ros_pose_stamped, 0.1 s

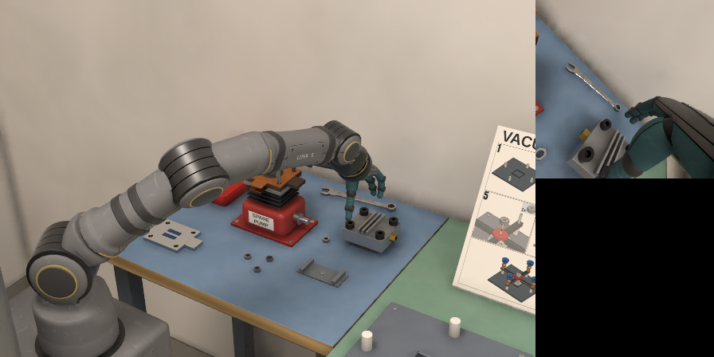R 595 -237 906, 1 0 -100, 100 -3 1, 81, tips 12 -11 103, 17 89 104, 3 89 105. Camera -676 -939 1847, 69 50 -52, 57 -82 -4
pose: {position: {x: 0.5947, y: -0.2370, z: 0.9060}, orientation: {x: 0.719, y: 0.695, z: 0.002, w: 0.003}}
gripper: {position: 0.0806}
thumb: {thumb_x: 0.0124, thumb_y: -0.0105, thumb_z: 0.1031}
index: {index_x: 0.0174, index_y: 0.0889, index_z: 0.1040}
middle: {middle_x: 0.0032, middle_y: 0.0894, middle_z: 0.1054}

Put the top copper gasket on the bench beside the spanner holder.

pose: {position: {x: 0.5804, y: -0.1903, z: 0.9547}, orientation: {x: 0.751, y: 0.661, z: 0.002, w: -0.002}}
thumb: {thumb_x: 0.0125, thumb_y: -0.0103, thumb_z: 0.1032}
index: {index_x: 0.0174, index_y: 0.0891, index_z: 0.1039}
middle: {middle_x: 0.0033, middle_y: 0.0898, middle_z: 0.1054}
